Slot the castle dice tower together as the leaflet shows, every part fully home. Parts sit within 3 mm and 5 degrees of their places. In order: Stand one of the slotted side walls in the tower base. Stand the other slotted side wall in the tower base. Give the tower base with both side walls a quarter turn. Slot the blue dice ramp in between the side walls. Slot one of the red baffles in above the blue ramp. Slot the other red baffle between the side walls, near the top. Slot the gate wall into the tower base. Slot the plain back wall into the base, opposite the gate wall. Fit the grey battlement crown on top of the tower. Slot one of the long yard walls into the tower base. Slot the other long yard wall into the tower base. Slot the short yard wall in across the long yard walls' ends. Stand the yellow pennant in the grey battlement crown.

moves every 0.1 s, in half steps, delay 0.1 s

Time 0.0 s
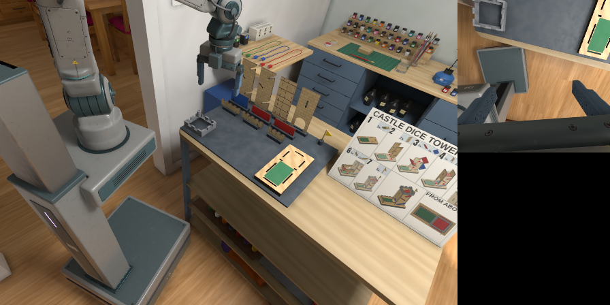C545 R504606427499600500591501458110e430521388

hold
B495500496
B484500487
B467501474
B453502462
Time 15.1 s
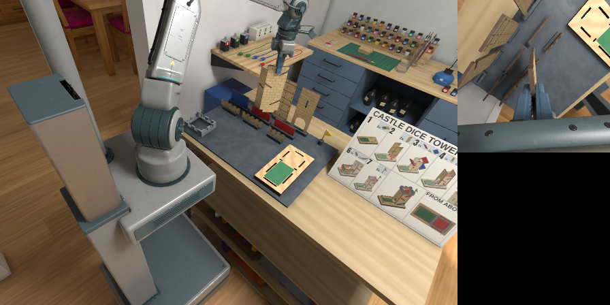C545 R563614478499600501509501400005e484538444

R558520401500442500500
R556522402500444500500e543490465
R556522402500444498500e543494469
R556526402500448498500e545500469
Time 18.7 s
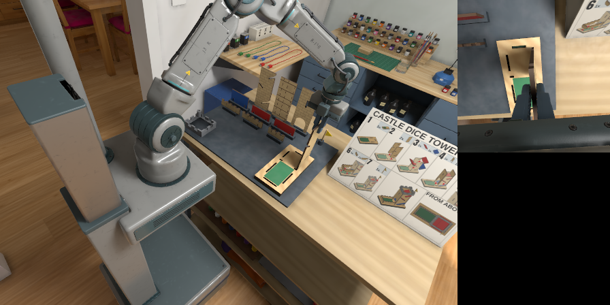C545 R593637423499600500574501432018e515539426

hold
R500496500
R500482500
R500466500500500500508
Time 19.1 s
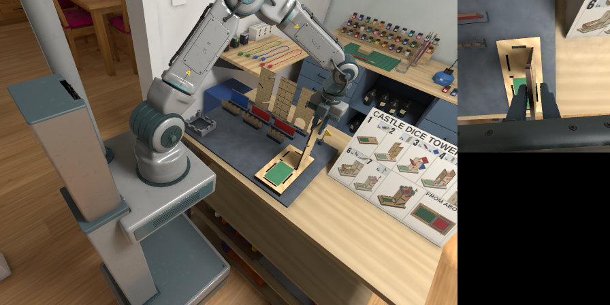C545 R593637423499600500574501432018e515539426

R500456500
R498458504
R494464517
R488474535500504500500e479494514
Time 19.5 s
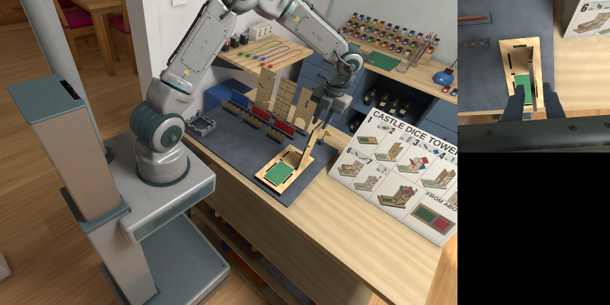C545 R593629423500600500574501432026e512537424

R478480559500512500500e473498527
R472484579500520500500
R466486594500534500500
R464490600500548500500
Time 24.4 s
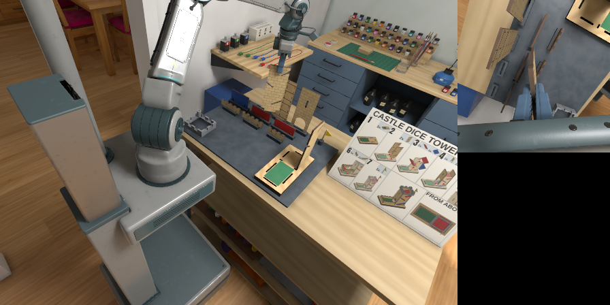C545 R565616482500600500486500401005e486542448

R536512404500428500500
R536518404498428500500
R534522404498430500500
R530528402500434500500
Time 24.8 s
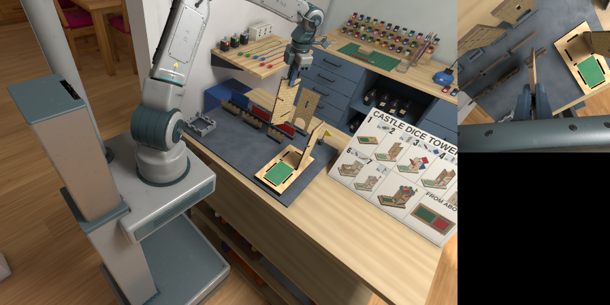C545 R573618463500600500535500406005e492536438

R528530401500440500500
R521534407500456500500e525492469
R512536422500474500500
R505534447500488500500
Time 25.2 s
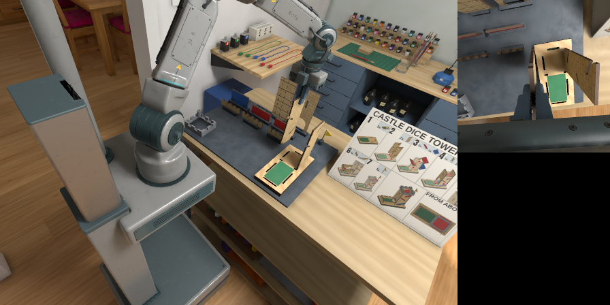C545 R578625443499600500570501428005e499533429

R501526470
R501516488
hold
R500500500
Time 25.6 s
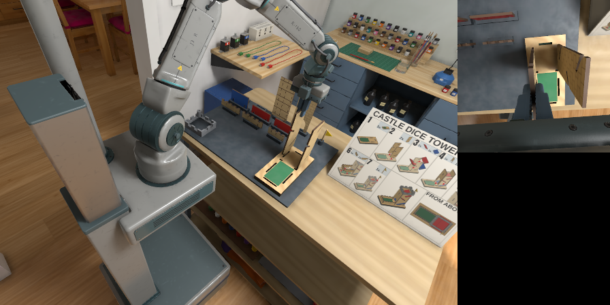C545 R579630435499600500573501432005e501533428

hold
hold
R500504500
R500508500
R500512500
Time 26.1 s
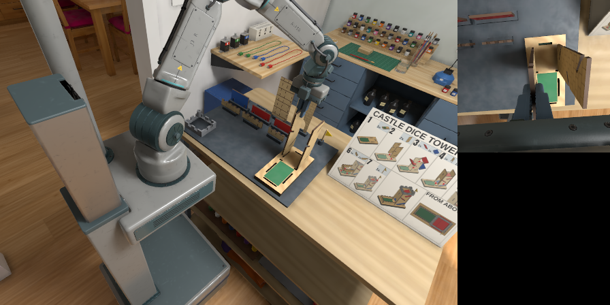C545 R579631435499600500573501432005e501533428

R500510500
R500510500
R500508500
R500510500
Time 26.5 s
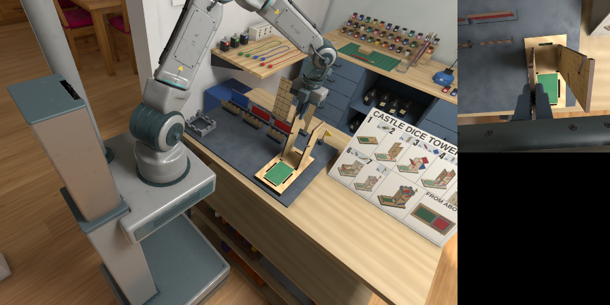C545 R579633436499600500573501432005e502534428

R500510500
R500510500
R500508500
R500508498
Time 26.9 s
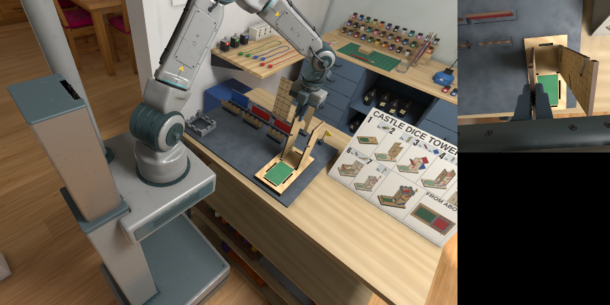C545 R579635436499600500573501432005e503534429

R500508498
R500506500
R500504500
hold
hold
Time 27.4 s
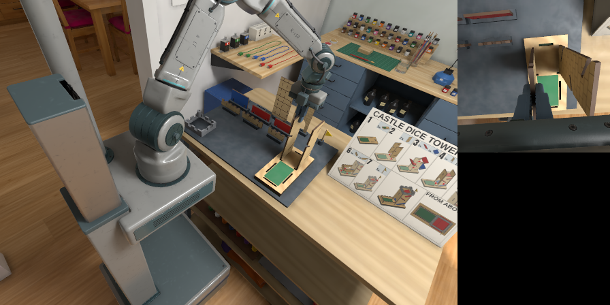C545 R579636435499600501573501432005e503535429

R500500500
hold
hold
hold
R500500500500500500513
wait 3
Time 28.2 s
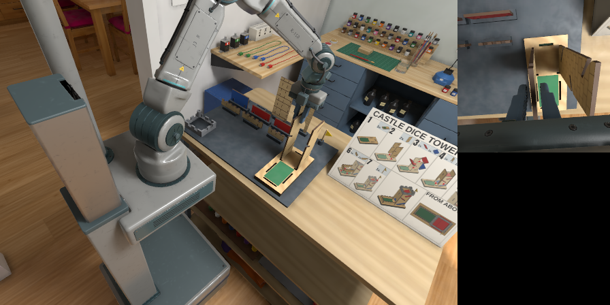C545 R579636436499600501573501432018e503535429

R500496500
R500482500
R500468500500502500540
R500458500500510500540
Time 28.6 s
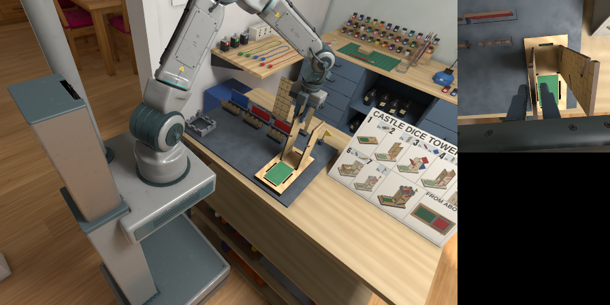C545 R579635436499600500573501432018e503534429

R500462500500524500540
R500474500500546500540
R500488500498564500531
R500496500498572500500
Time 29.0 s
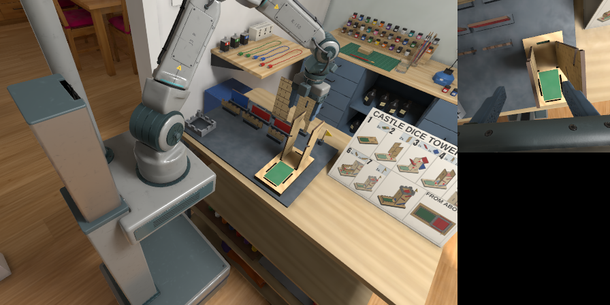C545 R579628435500600501561501421096e500533428

R500498500500572500500e493512527
R500496500500572500500
R500496500500572500500
R502498500500572500500
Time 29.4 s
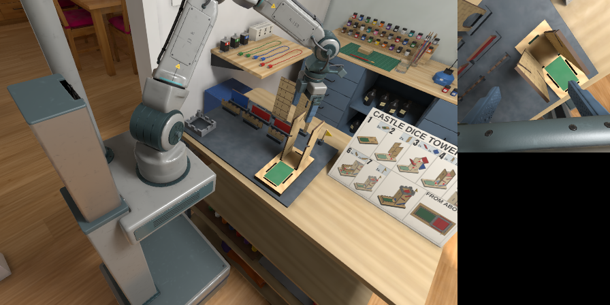C545 R579627435499600500514500401098e498535433

R502498500500572500500
R502498500500570500500e495518529
R500500502500570500500
R498504500500566500500
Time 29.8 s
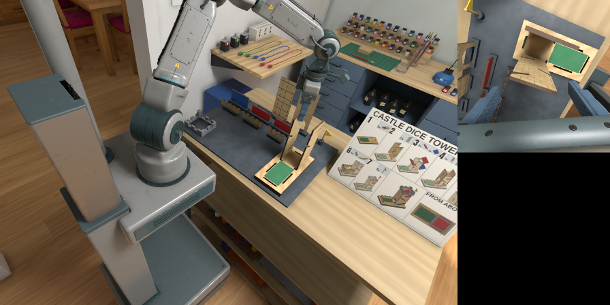C545 R579626436499600500465500407098e497538438

R498506498500556500500
R498504498500532500500
hold
hold
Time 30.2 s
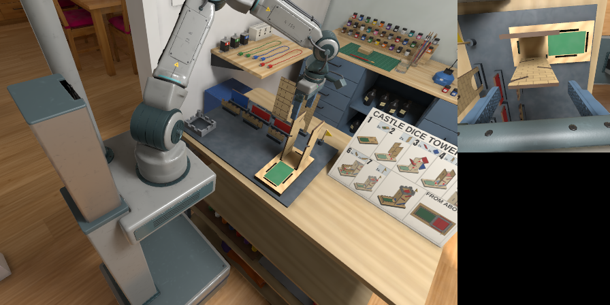C545 R579627436499600500432500426098e496540442

hold
R500514500
R500530500
R502544498
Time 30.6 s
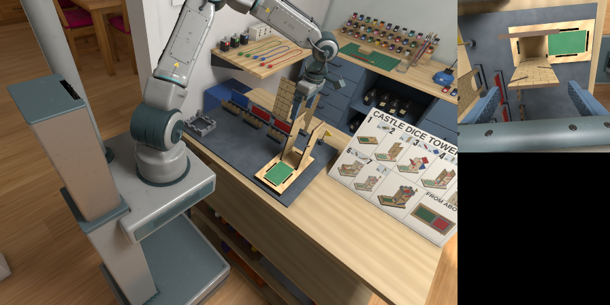C545 R579629436499600501432500426098e497540442

R502548498e512518515
R500544500e510518515
R500534500e507514511
R500522500
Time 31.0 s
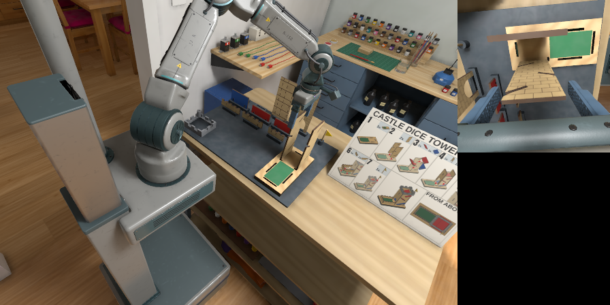C545 R579638436499600500432500426098e499544444

R500512500
hold
hold
R500500500500500500460
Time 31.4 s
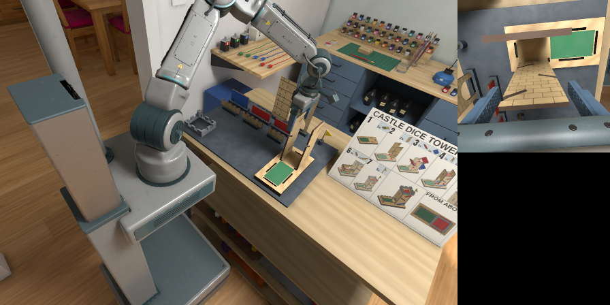C545 R579640436499600501432500426098e500545445

R500500500500500500460
R500500500500500500460
R500500500500500500490
R500500500500500500490
R500498500502502500490
R502498500502504500500
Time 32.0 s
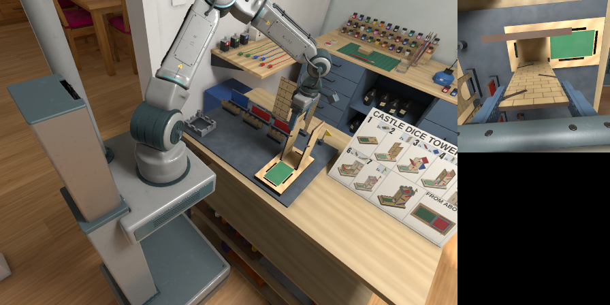C545 R579640436499600500432500426079e500545445

R502498500500508500500
R502500502500514500500
R504500504500520500500
R504500504500524500500
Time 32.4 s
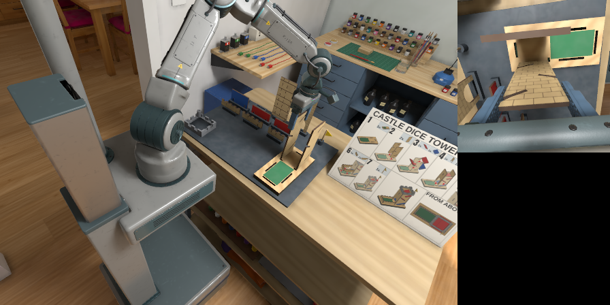C545 R579640436499600501429500430079e500545445

R506500503500530500500
R506500501500534500500
R506500501500536500500
R506500499500538500500
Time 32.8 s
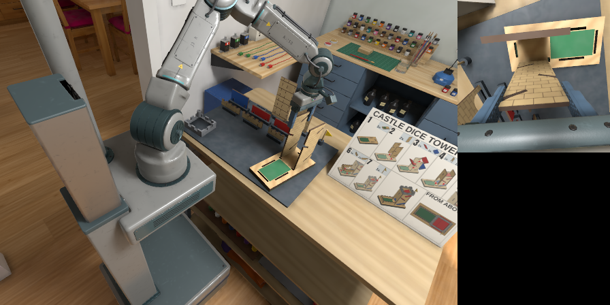C545 R581640436499600501416500446079e501547447

R506500499500538500500
R506500497500538500500e502516516
R504500496500538500500
R504500496500538500500
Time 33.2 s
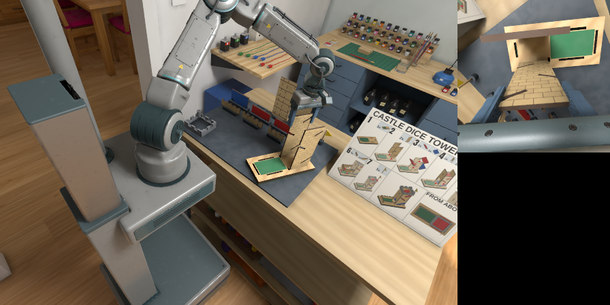C545 R582640436500600501405500470079e501550450

R501500494500538500500
R501500494500538500500
R499500492500538500500
R497500492500540500500
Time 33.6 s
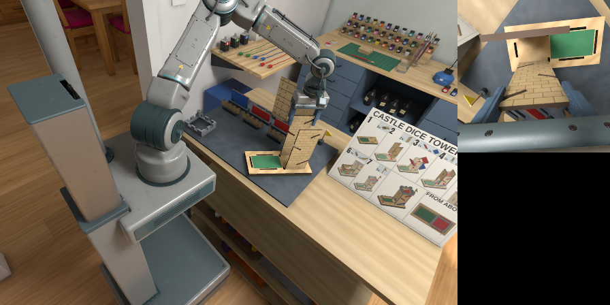C545 R582640435500600501400500495079e501552452

R497500492500538500500e497514512
R495500492500538500500e495514513
R495500488500538500500e497512510
R493500489500538500500
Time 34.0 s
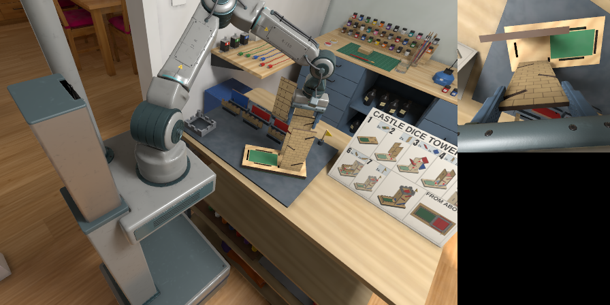C545 R582640434500600501402500521079e501555454

R491500487500538500500
R489500489500538500500
R489500489500538500500
R489500491500534500500
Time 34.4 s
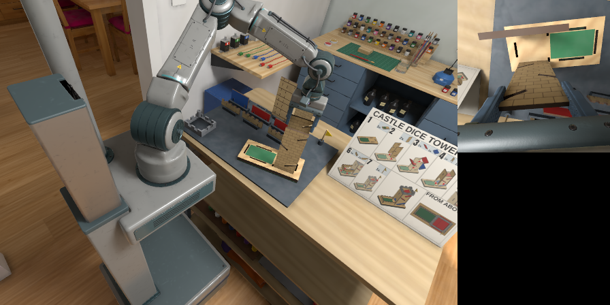C545 R580640431500600501411500546079e500556455

R489500491500530500500
R491500493500526502500
R491500495502522502500
R491500495502516500500
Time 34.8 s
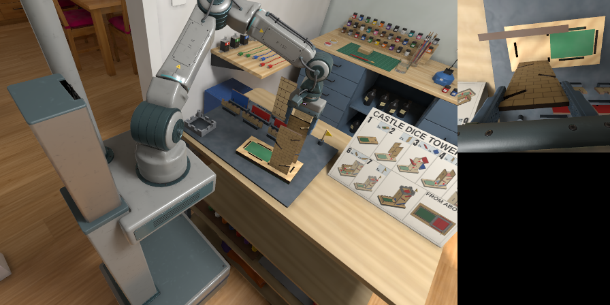C545 R578640429500600501422500562079e498557456

R494500497500512502500e497508506
R498500498500508502500
hold
hold
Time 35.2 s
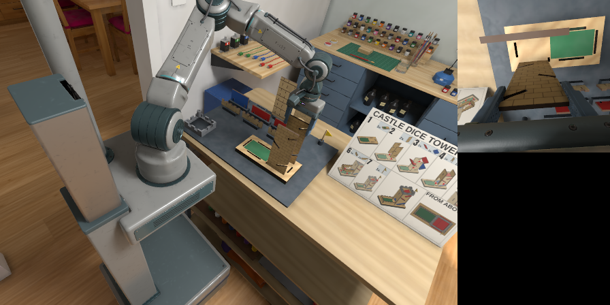C545 R577640429500600501426500567079e498558457

hold
R500500500500504500515
hold
hold
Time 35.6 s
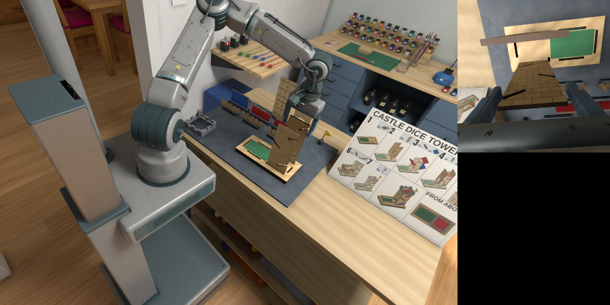C545 R577640429500600501426500568094e498558457

hold
R500498500
R500484500
R500466500
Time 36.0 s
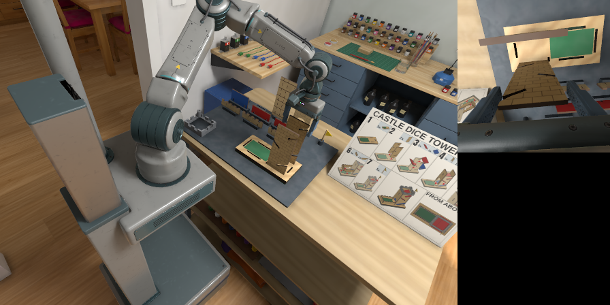C545 R577640429500600501427500568094e498558457

R500448500
R500442500
R497450506
R494466517500498500500
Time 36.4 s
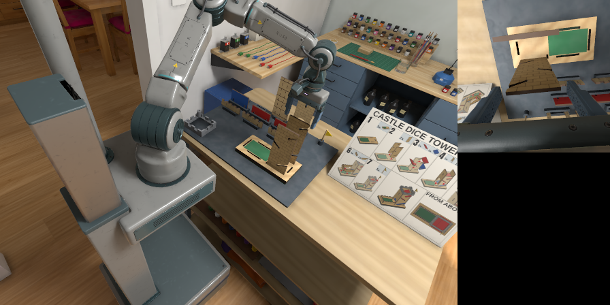C545 R577630429500600501427500568094e495554455

R486480540500494500500e475500511
R478492561500490500460
R470504584500480500460
R466516596500468500460
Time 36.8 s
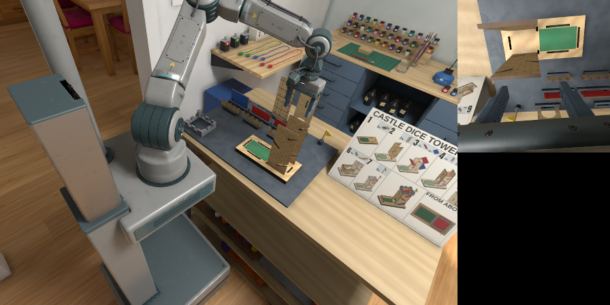C545 R574626438500600501424500564058e490553457

R462526598500456500468
R460534597500446500500e459508516
R459540593500440500500e463510516
R457544591500440500500e467512513
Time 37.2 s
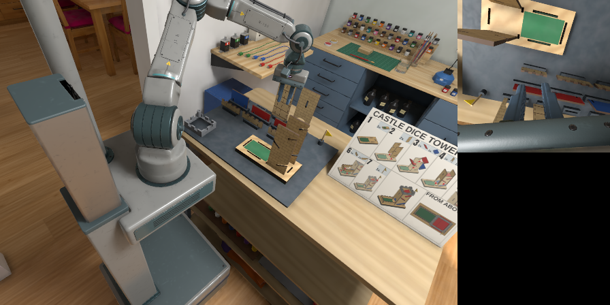C545 R566632458500600501407500536022e481553460

R457548587500440500500e471512511
R457548585500440500500e475514513
R454550583500440502500e477514514
R454550583500440502500e479516514
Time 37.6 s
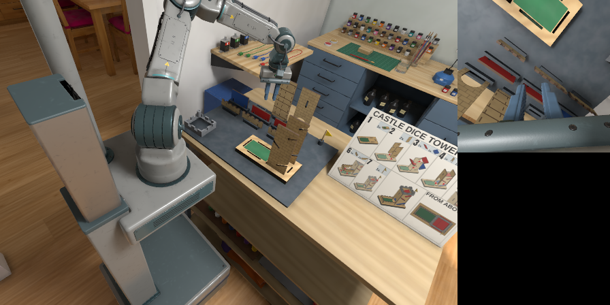C545 R557641476500600500400500494022e475556463

R452548583500440500500e479518514
R453544585502440500500e481520514
R451540588502442500500
R453538589500444500500
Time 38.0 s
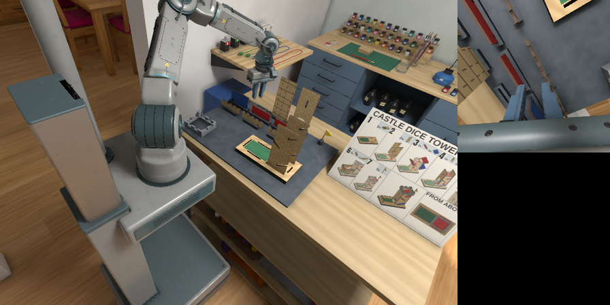C545 R547651493499600500412500453022e471560466

R451536592500454500500
R453536593500464500500
R459530585502478500500e488540521
R465526568502490500500
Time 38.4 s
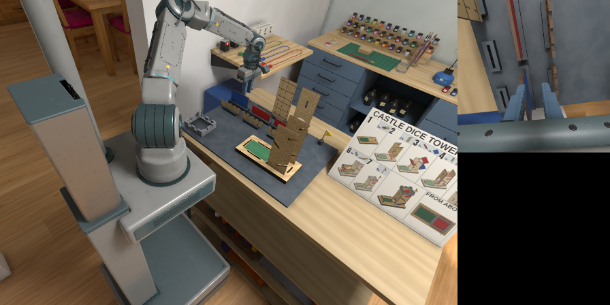C545 R538658511500600500430500429022e468566469

R475520549
R485516532
R495510515500500500500
hold
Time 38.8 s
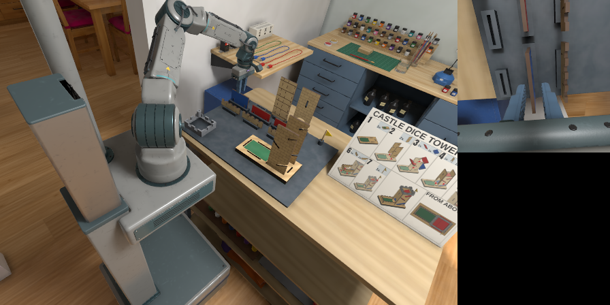C545 R533662521500600500431500427022e467572472

hold
hold
hold
R502508502
R502520502
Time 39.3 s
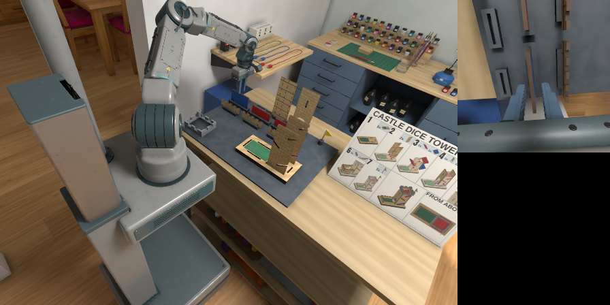C545 R533662521500600500432500427022e467573472

R502530502500498502500
R502532502
R502526502
R502520500
